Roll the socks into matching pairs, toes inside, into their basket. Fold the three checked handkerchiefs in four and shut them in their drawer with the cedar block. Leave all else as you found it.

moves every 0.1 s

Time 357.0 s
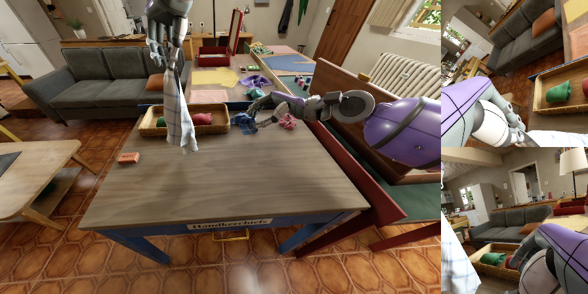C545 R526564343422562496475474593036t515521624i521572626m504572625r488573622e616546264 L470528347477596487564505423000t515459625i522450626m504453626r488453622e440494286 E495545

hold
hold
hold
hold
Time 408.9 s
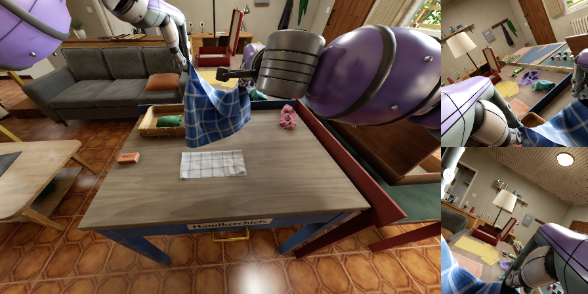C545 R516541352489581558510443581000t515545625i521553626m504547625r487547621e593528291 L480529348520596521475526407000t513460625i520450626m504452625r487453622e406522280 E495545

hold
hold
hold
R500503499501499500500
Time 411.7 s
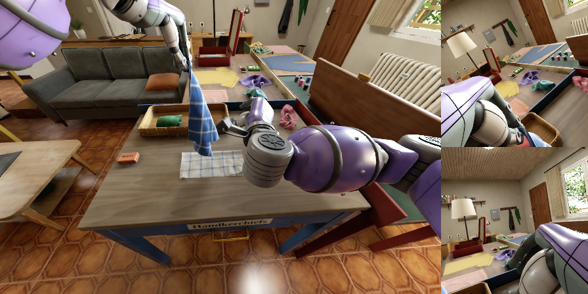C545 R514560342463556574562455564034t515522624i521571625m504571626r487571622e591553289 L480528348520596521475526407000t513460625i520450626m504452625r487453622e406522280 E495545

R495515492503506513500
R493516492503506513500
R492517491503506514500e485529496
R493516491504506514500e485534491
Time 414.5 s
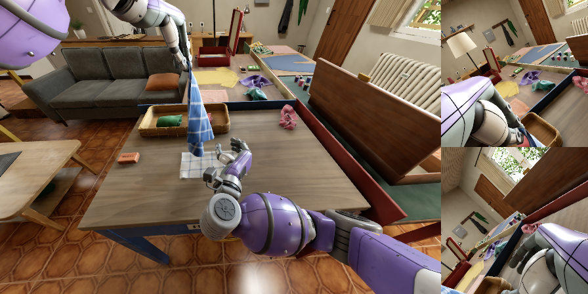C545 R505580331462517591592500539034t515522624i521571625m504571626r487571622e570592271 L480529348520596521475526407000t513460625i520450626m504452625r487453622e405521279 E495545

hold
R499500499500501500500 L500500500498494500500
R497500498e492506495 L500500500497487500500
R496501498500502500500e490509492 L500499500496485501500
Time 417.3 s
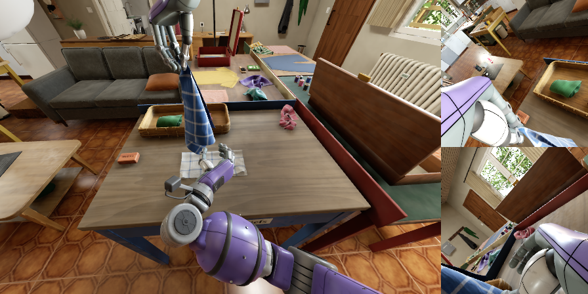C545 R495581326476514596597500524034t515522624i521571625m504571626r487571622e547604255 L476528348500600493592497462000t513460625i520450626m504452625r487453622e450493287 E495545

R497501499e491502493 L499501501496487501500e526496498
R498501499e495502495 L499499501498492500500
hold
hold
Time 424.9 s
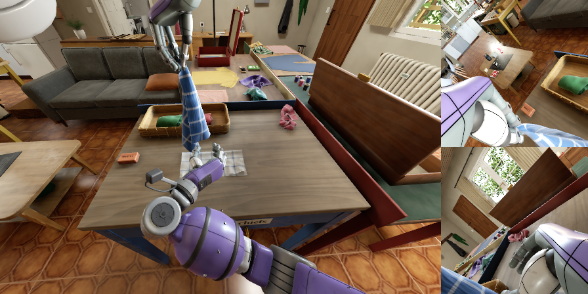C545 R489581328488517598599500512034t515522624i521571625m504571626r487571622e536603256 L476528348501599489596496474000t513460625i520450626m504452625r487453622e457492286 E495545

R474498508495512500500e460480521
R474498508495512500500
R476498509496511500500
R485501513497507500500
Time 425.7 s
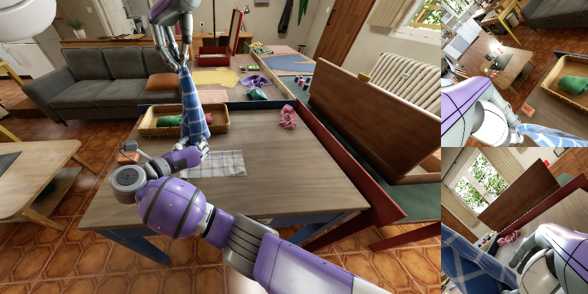C545 R479583340506524597600500494034t515522624i521571625m504571626r487571622e516589267 L476528348501599489596496474000t513460625i520450626m504452625r487453622e457492286 E495545

hold
R500500500
hold
hold
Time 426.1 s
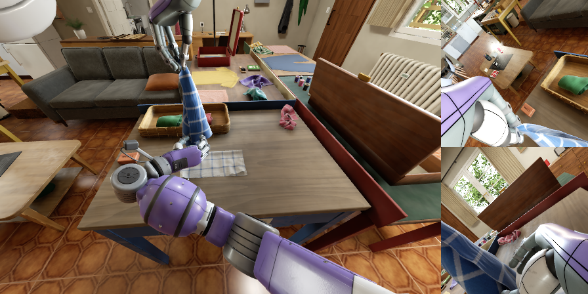C545 R479583340505524597600500494034t515522624i521571625m504571626r487571622e516589268 L476528348501599489596496474000t513460625i520450626m504452625r487453622e457492286 E495545

hold
hold
hold
hold
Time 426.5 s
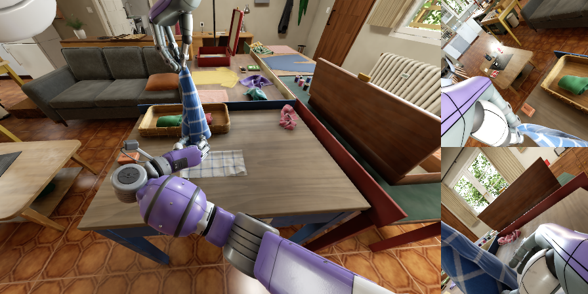C545 R479583340505524597600500494034t515522624i521571625m504571626r487571622e516589268 L476528348501599489596496474000t513460625i520450626m504452625r487453622e457492286 E495545

hold
hold
hold
hold
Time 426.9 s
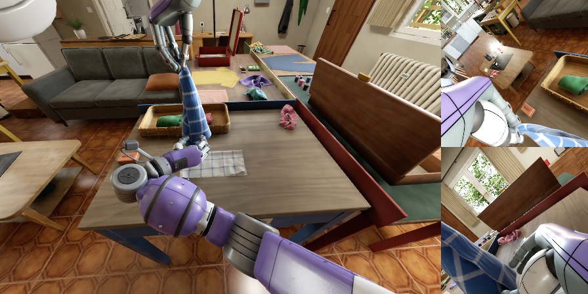C545 R479583340505524597600500494034t515522624i521571625m504571626r487571622e516589268 L476528348501599489596496474000t513460625i520450626m504452625r487453622e457492286 E495545

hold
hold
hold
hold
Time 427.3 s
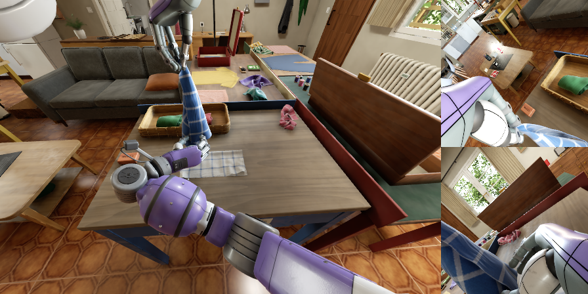C545 R479583340505524597600500494034t515522624i521571625m504571626r487571622e516589268 L476528348501599489596496474000t513460625i520450626m504452625r487453622e457492286 E495545

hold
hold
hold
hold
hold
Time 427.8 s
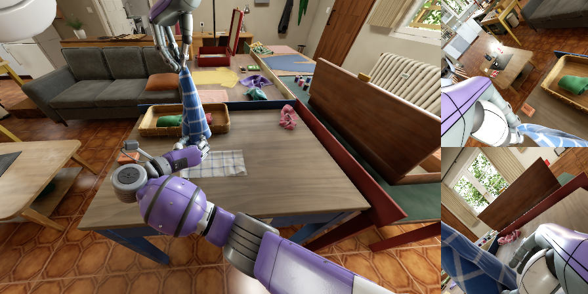C545 R479583340505524597600500494034t515522624i521571625m504571626r487571622e516589268 L476528348501599489596496474000t513460625i520450626m504452625r487453622e457492286 E495545

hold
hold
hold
L501500495500498500500e499495497
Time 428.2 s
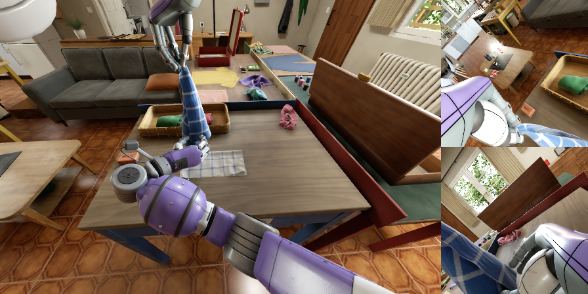C545 R479583340505524597600500494034t515522624i521571625m504571626r487571622e516589268 L476528348501599489596496474000t513460625i520450626m504452625r487453622e457492286 E495545

L502500489500497500500e496490495
L502499487500496500500e495490494
L502500487500496500500e495491494
L502500487500496500500e496492494
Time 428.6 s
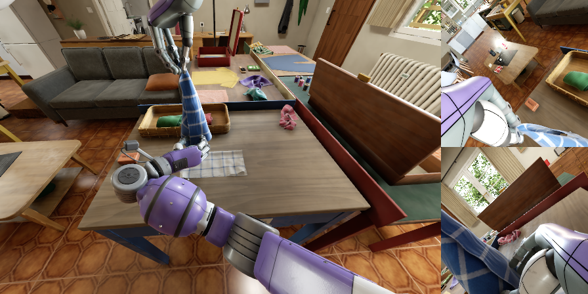C545 R479583340505524597600500494034t515522624i521571625m504571626r487571622e516589268 L477529342501599489598497479000t513460625i520450626m504452625r487453622e455488284 E495545

L501500487500496500500e496492494
L501499487500497500500e496492495
L502499488499497500500e497494496
L501500492
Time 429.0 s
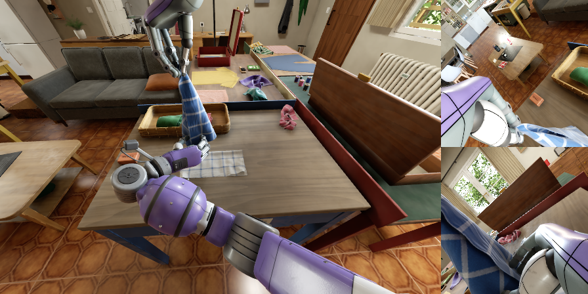C545 R479583340505524597600500494034t515522624i521571625m504571626r487571622e516589268 L478528337502599489599497484000t513460625i520450626m504452625r487453622e453485281 E495545

hold
L500500500
hold
hold
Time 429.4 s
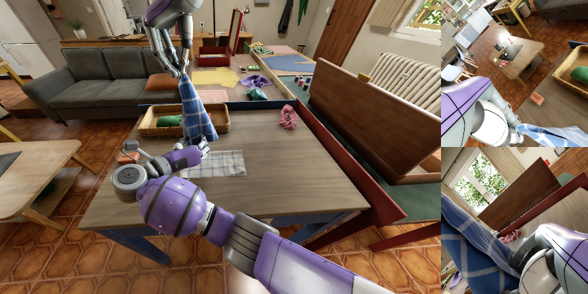C545 R479583340505524597600500494034t515522624i521571625m504571626r487571622e516589268 L478528337502599489599496484000t513459625i520450626m504452625r487453622e453485281 E495545

hold
hold
hold
hold
R500501499i500499500m500498499r500499500
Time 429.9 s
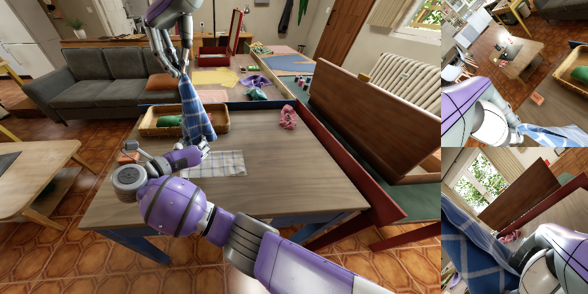C545 R479583340505524597600500494034t515522624i521571625m504571626r487571622e516589268 L478528337502599489599496484000t513459625i520450626m504452625r487453622e453485281 E495545

R500502498500499500500t500504500i500495500m500494499r500495500e503501502
R500502497e504501502
R500502497500499500500i500495500r500495500
R499503497t500503500i500495500m500496500r500495500
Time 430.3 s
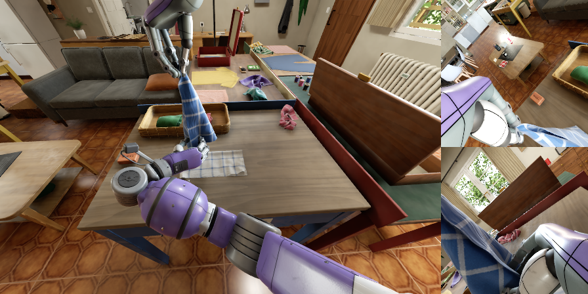C545 R479584339504524597600500496024t515526624i521566625m504565625r487566622e517590268 L478528337502599489599496484000t513459625i520450626m504452625r487453622e453485281 E495545

R500503497t500503500i500495500m500496500r500495500
Rt500503500i500495500r500495500
Rt500504500i500495500m500496500r500495500
Rt500504500i500495500m500496500r500495500
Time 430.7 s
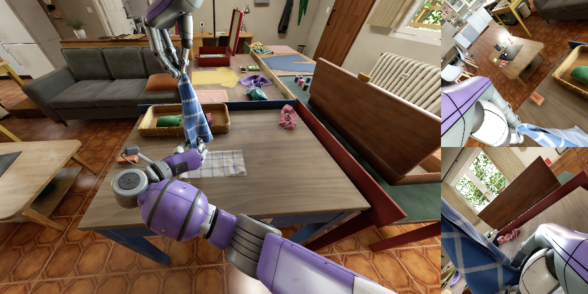C545 R479584338504524597600500496015t515530624i521560625m504560625r487560622e518590268 L478528337502599489599497484000t513459625i520450626m504452625r487453622e453485281 E495545

Rt500504500i500495500m500496500r500495500
Rt500504500i500495500m500496500r500495500
Rt500504500i500495500m500496500r500495500
Rt499504500i500494500m500496500r500494500
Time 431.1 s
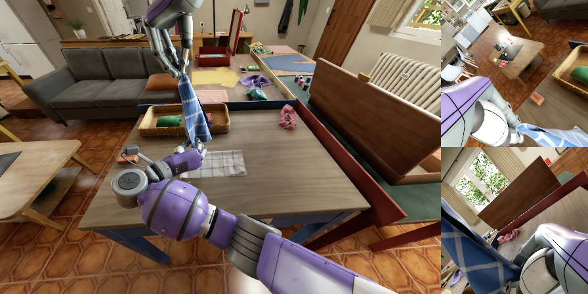C545 R479584338504524597600500496005t516534624i521554626m504555625r487554622e518590268 L478528337502599489599496484000t513459625i520450626m504452625r487453622e453485281 E495545

Rt499504500i500494499m500496500r500494500
Rt500504500i500494498m500496500r500494500
Rt500504500m500496500
Rt500506500m500495500
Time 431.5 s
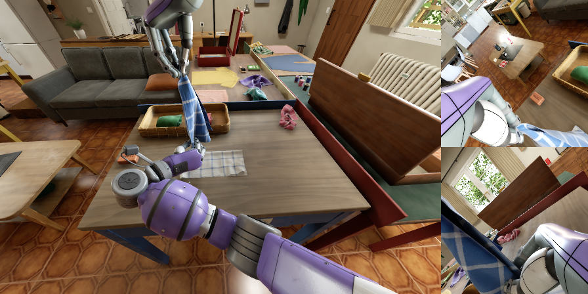C545 R479584338504524597600500496000t515536625i521550625m504552626r487547622e518590268 L478528337502599489599496484000t513459625i520450626m504452625r487453622e453485281 E495545

Rt500505500m500495500
Rt501509498m500497499
Rt502517494i499491497m501495497
Rt502523492i498487496m501493496
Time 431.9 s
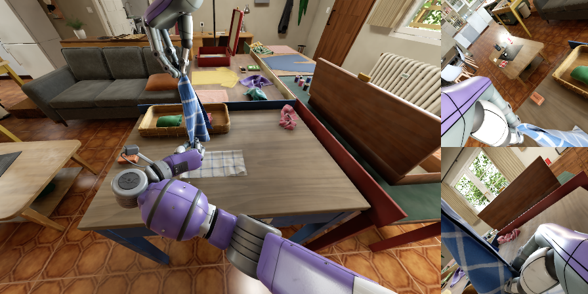C545 R479584338504524597600500496000t515537625i522551626m504551626r487547622e518590268 L478528337502599489599496484000t513459625i520450626m504452625r487453622e453485281 E495545

Rt502522492
hold
Ri500488495
hold
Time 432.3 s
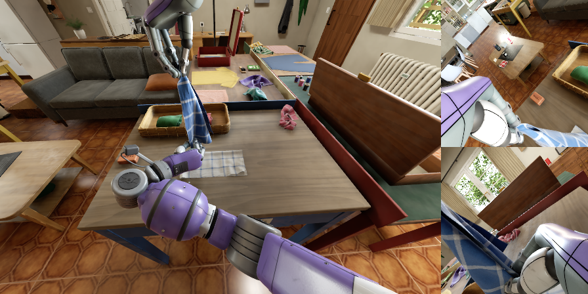C545 R479584338504524597600500496000t514536626i520549625m504550626r487547622e518590268 L478528337502599489599496484000t513459625i520450626m504452625r487453622e453485281 E495545

hold
Rt502524491m501492496
hold
hold
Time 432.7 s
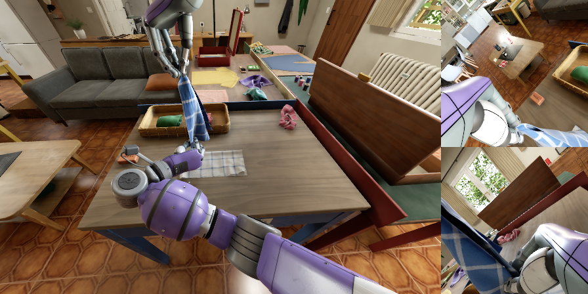C545 R479584338504524597600500496000t515536626i523550625m504551626r487547622e518590268 L478528337502599489599496484000t513459625i520450626m504452625r487453622e453485281 E495545

hold
hold
hold
hold
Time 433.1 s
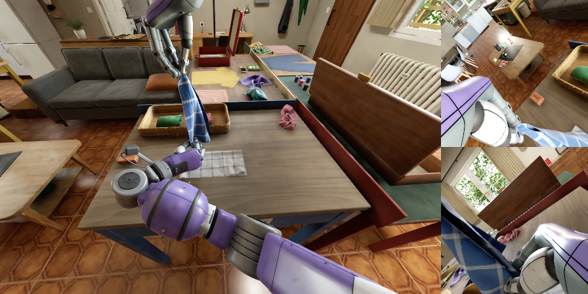C545 R479584338504524597600500496000t515536626i523550625m504551626r487547622e518590268 L478528337502599489599496484000t513459625i520450626m504452625r487453622e453485281 E495545

hold
hold
hold
hold
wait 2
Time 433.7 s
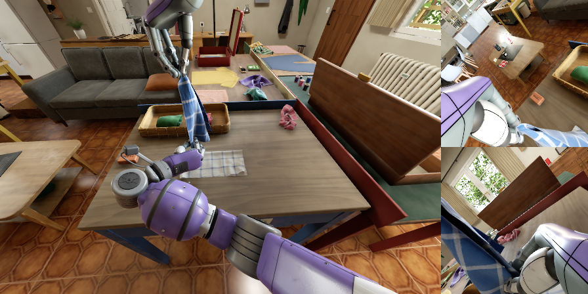C545 R479584338504524597600500496000t515536626i523550625m504551626r487547622e518590268 L478528337502599489599496484000t513459625i520450626m504452625r487453622e453485281 E495545

hold
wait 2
L500500502
Rt501518494i497492497m500496497r500503500 L500500503
Rt500505497i498504500m500505499r500512501 L500500504
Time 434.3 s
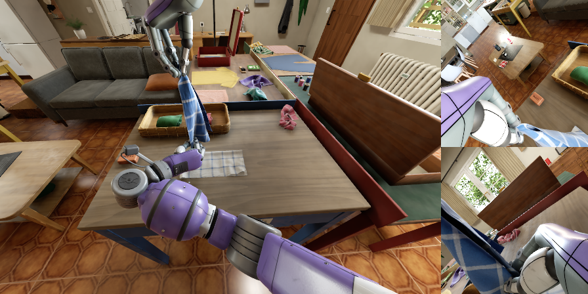C545 R479584338504524597600500496000t515536626i522550626m504551626r487548622e518590268 L478528337502599489599496484000t513459625i520450626m504452625r487453622e454485282 E495545

Rt500495499i499511500m500513499r500515500 L500500504
Rt500492499i499514500m500514499r500511500 L500500504
Rt500490500i500517500m500511500r500509499 L499500504
Rt500495500i500508499m500504500 L499500504
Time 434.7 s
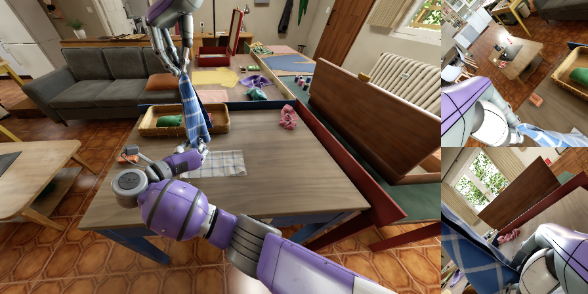C545 R479584338504524597600500496021t515529624i521566626m504565625r487563622e518590268 L477528339502599489599496484000t513459625i520450626m504452625r487453622e455486282 E495545

L500500504
L500500504
Ri500499500 L500500503
L500500502
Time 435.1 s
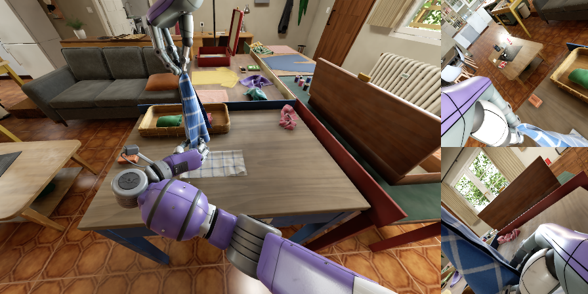C545 R479584338504524597600500496021t515529624i521565625m504565625r487565621e518590268 L477528341502599489599496484000t513459625i520450626m504452625r487453622e456487283 E495545

hold
hold
hold
hold
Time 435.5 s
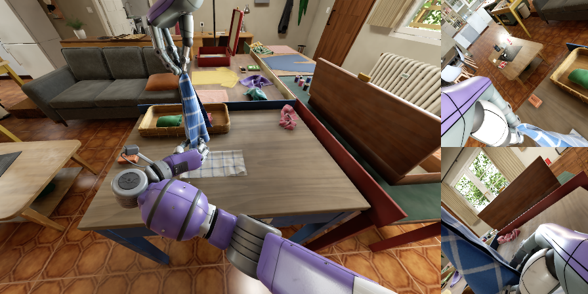C545 R479584338504524597600500496021t515529624i521565625m504565625r487565621e518590268 L477528341502599489599497484000t513459625i520450626m504452625r487453622e456487283 E495545

hold
hold
hold
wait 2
Rt500502500i500498500m500498500r500498500 L500500502
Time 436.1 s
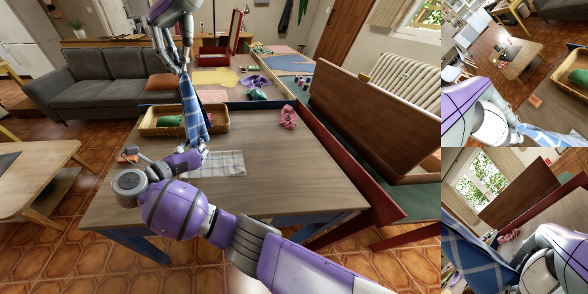C545 R479584338504524597600500496021t515529624i521565625m504565625r487565621e518590268 L477528341502599489599497484000t513459625i520450626m504452625r487453622e456487283 E495545

Rt500504499m500499500r500495500 L500500505
Rt501510497i500495498m500498499 L500500506
Rt501516495i500492497m500496498r500496500 L500500505
Rt501514496i500492498 L499500505
